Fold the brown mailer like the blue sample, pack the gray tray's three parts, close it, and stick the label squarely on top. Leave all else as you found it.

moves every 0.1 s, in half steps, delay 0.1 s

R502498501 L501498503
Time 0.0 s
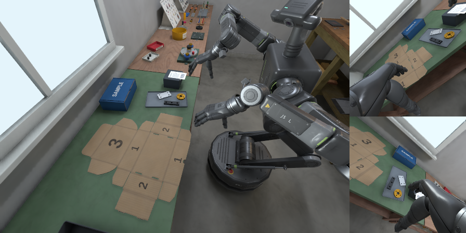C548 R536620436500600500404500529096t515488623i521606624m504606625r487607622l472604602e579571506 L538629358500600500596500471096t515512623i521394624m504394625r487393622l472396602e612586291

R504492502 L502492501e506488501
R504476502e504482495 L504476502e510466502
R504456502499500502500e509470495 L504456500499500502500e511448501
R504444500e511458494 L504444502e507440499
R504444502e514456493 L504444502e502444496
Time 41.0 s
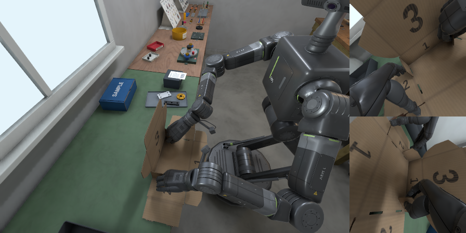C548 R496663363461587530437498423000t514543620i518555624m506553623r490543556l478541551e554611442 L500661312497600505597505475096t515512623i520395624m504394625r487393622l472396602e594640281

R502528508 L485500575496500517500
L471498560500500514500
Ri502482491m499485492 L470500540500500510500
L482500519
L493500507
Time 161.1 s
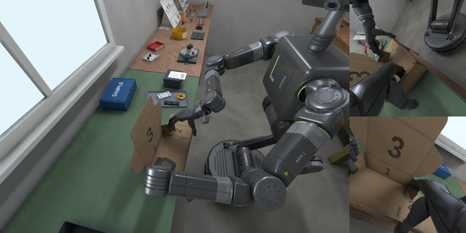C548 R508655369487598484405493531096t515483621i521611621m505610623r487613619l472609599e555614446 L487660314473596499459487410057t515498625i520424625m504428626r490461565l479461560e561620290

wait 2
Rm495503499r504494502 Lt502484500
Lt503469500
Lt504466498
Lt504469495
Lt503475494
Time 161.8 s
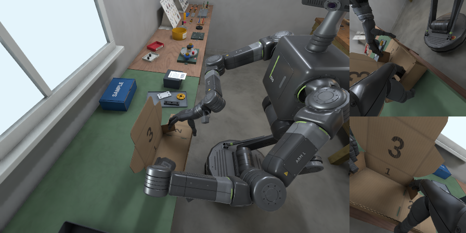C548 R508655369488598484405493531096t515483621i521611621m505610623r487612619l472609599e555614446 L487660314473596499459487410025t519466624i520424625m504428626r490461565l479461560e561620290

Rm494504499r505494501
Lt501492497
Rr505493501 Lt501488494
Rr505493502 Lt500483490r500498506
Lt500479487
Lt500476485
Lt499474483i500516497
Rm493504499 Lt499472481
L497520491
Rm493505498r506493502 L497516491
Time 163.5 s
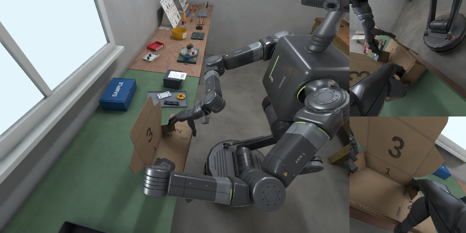C548 R508655368487598485405493531096t515483621i521611621m505610623r487612619l472609599e555614446 L487660313473596498458486410010t519449620i520422626m503426626r490459566l479461560e561620290

Lt495492495i501512500m501512499
Rr507491502 Lt495489493
Lt496486490m501513498
Rm492507498 Lt497482488
Lt498479485
L499506494t498476484i500513499m501513497
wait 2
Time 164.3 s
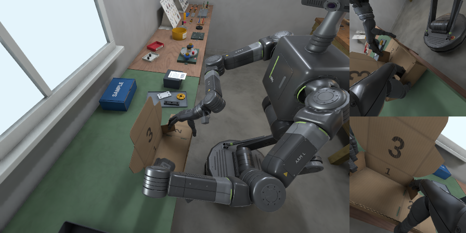C548 R508655368487598485405493531096t515483621i521611621m504610623r487612619l472609599e555614446 L487660313473596498459487410011t517449619i521421627m504425628r490459568l479461560e561619290

Rm491507497
hold
Rr507491502
hold
Rm491508497r508490502 L501504496498498496500
L501502496502498497500
L501500496508500496500
Rr508490502 L501500496508500496500
L499498497506498495500
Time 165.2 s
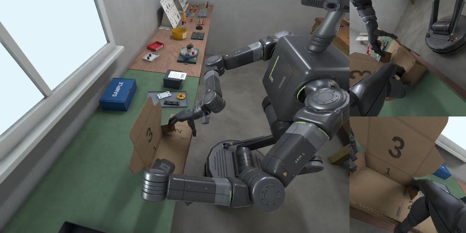C548 R508655368487598485405492531096t515483621i521611621m504610623r487612619l472609599e555614446 L487660313475597502458491409010t517449619i521422627m504426628r490458569l479461560e560619290

L501498498502498497500
Rm490508497 L501500498t495494497
Lt496491496i500512499m501512498
Rm490509497 Lt497487494
Lt498483491
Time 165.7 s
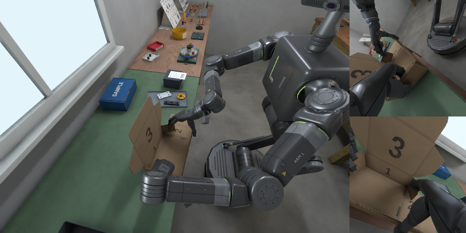C548 R508655368487598485405493530096t515483621i521611621m504610623r487612619l472609599e555614446 L487660313476597505459494409009t517450620i522424628m504428629r490459569l479461560e560619291

Lt498479488m500512498
Lt499477484i500511499
Rt502515504m500494503r500493503
Rt502516504m499488504r500485503
Rt502515503m499488504
Rt501509502m497487503
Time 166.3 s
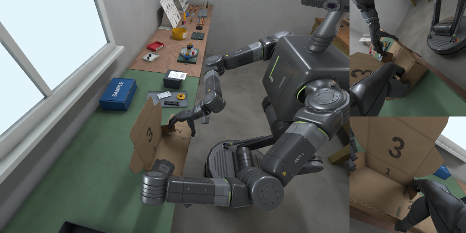C548 R508655368487598485405492530096t516490623i521611621m506604626r486606620l472609599e555614446 L487660313476597505459494409008t517449620i522424628m504427630r490458570l479461560e560619291

Rm496493501r501491502
Rm495501499r501490502
Rm494512496r501490501
Rt502508501r501489501
hold
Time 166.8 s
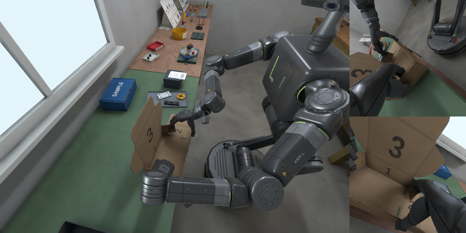C548 R508656368488598484405493530096t516492623i521611621m503597626r485603620l472609599e555614446 L487660313476597505459494409008t517449620i522424628m504428630r490458570l479461560e560619291

L501500498
hold
hold
R498504503 L501500496505500496500
R498508503 L500500493511500495500
Rt502511502m502510499 L500500493513498495500
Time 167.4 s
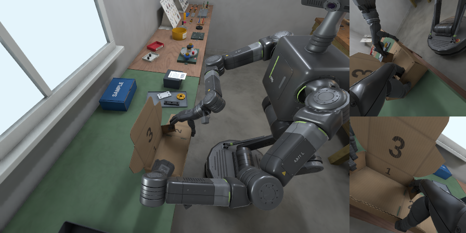C548 R508656368488598484405493530096t517492623i521611621m503598626r484604620l471610599e555614446 L487660312476597507458497409007t517448619i522424628m504428630r490458570l479461560e559619291

Rt502516503m504516498r502487502 L500498493512498493500t496496498
Rt503517503m505519496 L501498496508498496500t497495497i500510499
Rt502516502m501519495r501488501 Lt498492496m500511498
Rt502513502m495515495r501489501 L501496498t500489493i500509499
R495504507t501510501m489508497r501489501 Lt501485491m501510498
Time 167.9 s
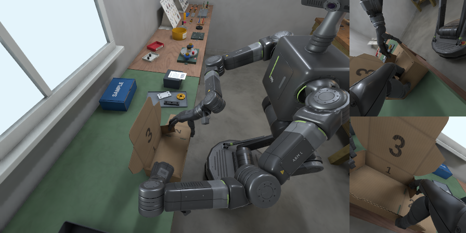C548 R509656368488598484405494530096t518498624i522611621m509611624r484599621l471609599e555614446 L487660312479597515459505409004t516449620i523429628m504431630r490458571l479461560e558618292

Lt502483489i500510499m501511498
L501500498493500500500
Rt501504500r502488501 L503502499483500503500
Rt501505500 L503506502477500506500
Rt501505500m492508497r502487501 L503512502474500506500
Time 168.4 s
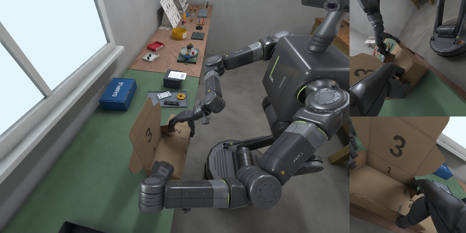C548 R508656368488598484405493529096t518498624i522611621m507611624r482599621l470609599e555614446 L486660312477597509459499409004t516448619i523428629m504431631r490459570l479461560e558619292

Rt501507501 L503520502478500504500
L502530501t499495498
L501536498t500491497
Lt501488495i500511499
Lt502483492i500511499m500511498
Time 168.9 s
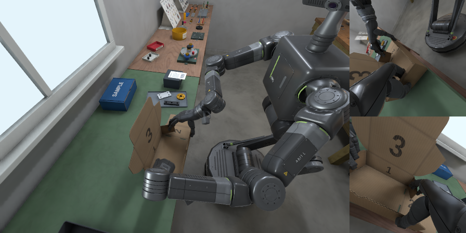C548 R509656368488598484405493529096t519499624i522611621m507611624r482599621l470609599e555614446 L487660312473596500459489409005t516450620i523429629m504432631r490460568l479461560e560619290

Lt503479489
Lt504476486m501512498
hold
R497504505
R499504504 L500534500
R502506504 L501534503
R502506504
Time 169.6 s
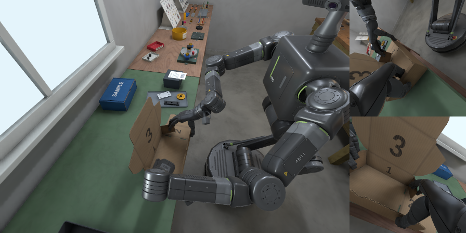C548 R509656368488598484404493529096t519500624i522611621m507612624r482599621l470609599e555614446 L487660312473596501459489409004t517449620i524428629m505432632r490459569l479461560e560620290

hold
hold
Rt500502500m492503499r502491500
Rr500496500
R496500502 Lt498509503i500501500m500501500r500500501
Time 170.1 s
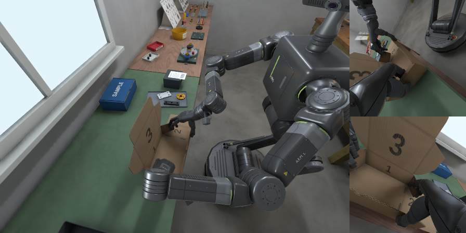C548 R510657368488598484405493530096t520502624i522611621m500618622r485587621l471609599e555615446 L487660312473596501459489409004t517449620i524429629m505432632r490459569l479461560e560620290

Rt499502501 Lt496520506i500501500
Lt495530506i500501500r500500501
Lt497519503i500499500m500499500
Rt499502500 Lt500498500i500499500m500499500
Lt502487498
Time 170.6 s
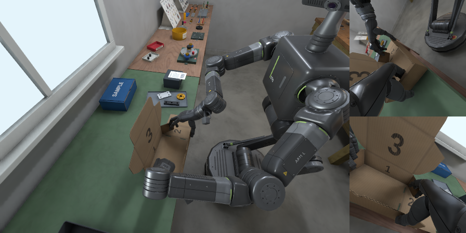C548 R510657368488598484405494531096t520501625i522611621m499618622r485585622l471609599e555615446 L487661313473596500459488410029t513475627i524429629m505432632r490460564l479461560e560620290

Lt502487498
hold
hold
hold
R505490493
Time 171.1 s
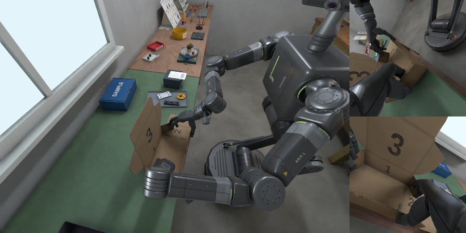C548 R510657368488598484405493531096t519501625i522611621m499618622r485585622l471609599e555615446 L486661313472596499459488410016t515461625i524428629m505432632r490460564l479461560e561620290

R511478491e496484492
R513456492500496500500e486456500 Lt500499500
R508442503501492498500e482444512
R508452517505482496500e486456531 L501530498r500499505
R507474529508472496500 L501532498
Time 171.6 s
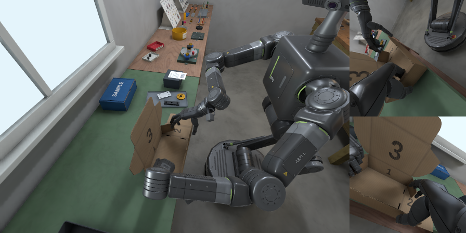C548 R512649367488598484404493529096t519503625i522611621m499618622r485585622l471609599e553608446 L486661313472596499459488410015t515460624i524428629m505432632r490460564l479461560e561620290

R505492535509466494500 L501532498
R503496534507464493500
R502500533507464493500
R499500533508466496500
R496500534508466496500
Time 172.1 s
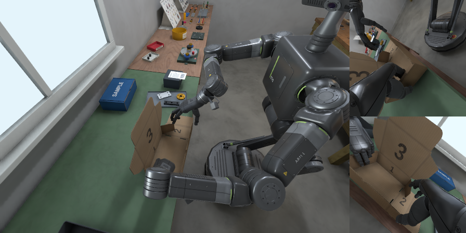C548 R514646375497599489400497501096t519503625i522611621m499618622r485585622l471609599e553604459 L486661313472596499459488410015t515460624i524428629m505432632r490459563l479461560e561620290

R496500534509464494500
R495502535509464494500e507482546
R495502533509466494500
R491500530507466493500e510496536
R490500529507466493500e510502531
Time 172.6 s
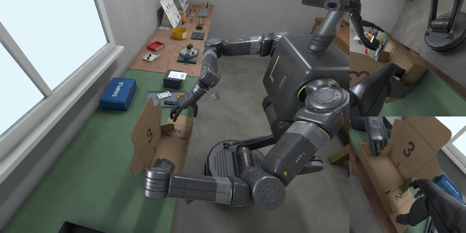C548 R514646384503600497404502470096t519503625i522611621m499618622r485585622l471609599e554600471 L486661313472596499459487410015t515460624i524428629m505432632r490459563l479461560e561620290

R490500529508466496500
R488500528508468496500
R491500516505478496500
R494500505
hold
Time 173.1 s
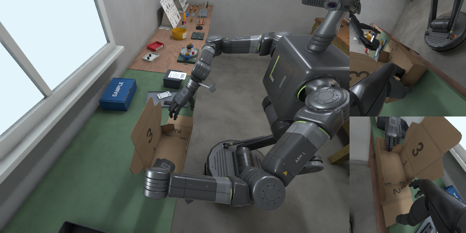C548 R512646391507600504416508446096t519503625i522611621m499618622r485585622l471609599e556600477 L486661313472596499459487410015t515460624i524428629m505432632r490459563l479461560e561620290

hold
hold
hold
hold
R499502497
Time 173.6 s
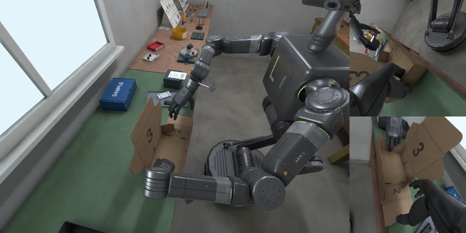C548 R512646391507600504416509446096t519503625i522611621m499618622r485585622l471609599e556599477 L486661313472596499459487410015t515460624i524428629m505432632r490459563l479461560e561620290

hold
hold
hold
L501530498t500505500i500513496m502510494r500500503
L502530501t500511500i500505497m502503494
Lt500515500i500497498m501493497r500501505
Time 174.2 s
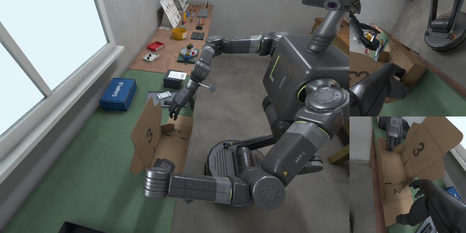C548 R512646391507600504416509446096t519503625i522611621m499618622r485585622l471609599e556600477 L486662314472596499459488410013t515463624i524433628m506436629r490459561l479461560e561620290

Lt500517500i499490497m500486497r500500508
Lt500518500i499485498m500484498r500500509
L499524497t500515500i500488499m500488499r500500509
L501518496m500494500r500500510
L501510496
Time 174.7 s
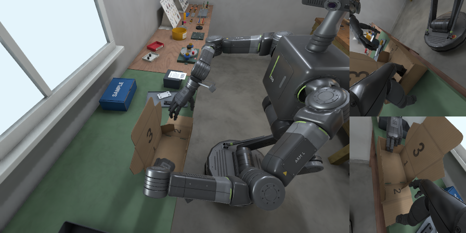C548 R512646391507600504416509446096t519503625i522611621m499618622r485585622l471609599e556600477 L486661314472596499459487410055t515488625i523418625m507417625r490460562l479461560e561620290

L501502496
R498500499 L499498497r500499508
L498494499
L500490500
Lr499499503
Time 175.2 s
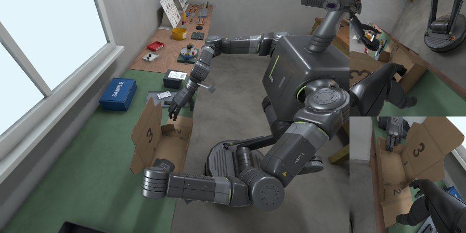C548 R512646391508600505416509446096t519503625i522611621m499618622r485585622l471609599e556600476 L486660312474597498459487410059t515490625i524417625m507417625r490460571l479461560e560620290

Lr499500501
Lr500500499
L502496501r500500497
hold
Lr500500498
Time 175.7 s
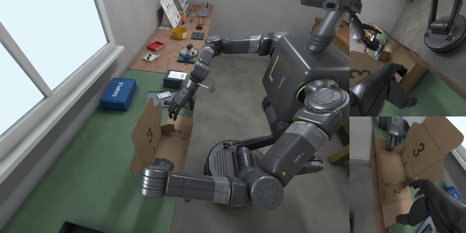C548 R512646391508600505416509446096t519503625i522611621m499618622r485585622l471609599e556600477 L486659312475597498459487410059t515490625i524417625m507417625r490460570l479461560e560619290

Re501516496 Lr500500498
Re507546490 Lr500500498
Re511570483 Lr500500498
Re516576477 Lr500500498
Re518576471
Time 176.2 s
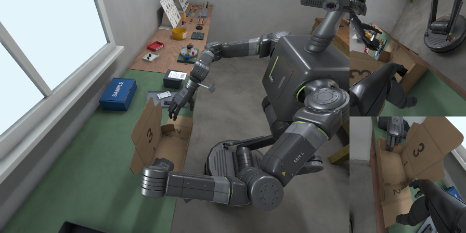C548 R512646391508600504416509446096t519503625i522611621m499618622r485585622l471609599e557607475 L486659312475597498459487410059t515490625i524417625m507417625r490460568l479461560e560619290

Re519574465
Re520570460
Re523566455
Re520552460
hold
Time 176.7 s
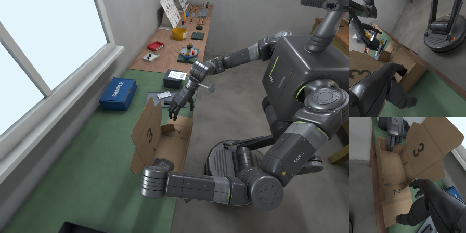C548 R512646391508600504416509446096t519503625i522611621m499618622r485585622l471609599e563625467 L486659312475597498459487410059t515490625i524417625m507417625r490460567l479461560e560619290

hold
hold
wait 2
Rt500498500i499499500m501492502r500498500
Rt499493500i497497501m503460498r501487495l501492505
Rt497488499i495496502m505437478r504462477l504460508
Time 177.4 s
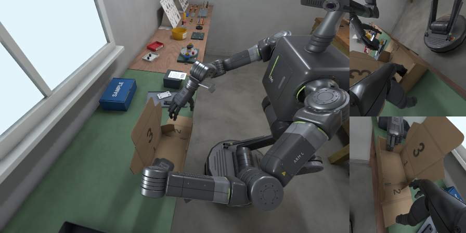C548 R512646391508600505416509446094t519502625i521610621m500611623r485584621l471609599e564629464 L486659312475597498459487410059t515490625i524417625m507417625r490460567l479461560e560619290

Rt497488498i495496502m506442454r505460458l508435488
Rr504475457l507444458
Rt499496499r502492474l505476457
Rm500498493l501496477
Rm500500495
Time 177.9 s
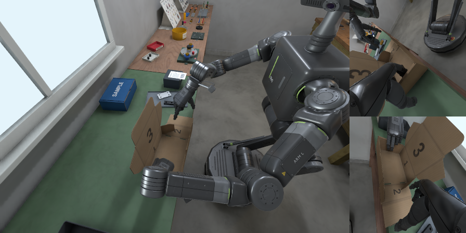C548 R512646391508600505416509446072t516488623i515606623m506544578r490540572l479539565e564629464 L486659312475597498459487410059t515490625i524417625m507417625r490460567l479461560e560619290

Rr500501495l500500495
hold
L503494502t500501500i500498501m500498501
L504464501t500507500i500493501m500492501
L507428500t500508500i500492500m500492500
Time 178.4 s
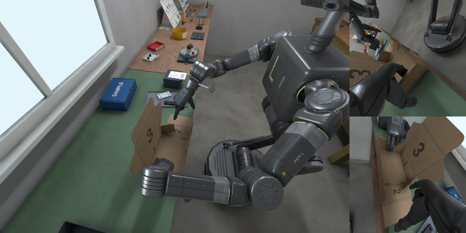C548 R512646391508600505416509446072t515488623i515606623m506544574r491541566l479539559e564629464 L486659312475597498459487410061t515491625i524415626m507415626r490460567l479461560e560619290

L507420505498496499500
L507444512498492496500
L509468523497484493500
L509486533500476490500
L511492541498470489500
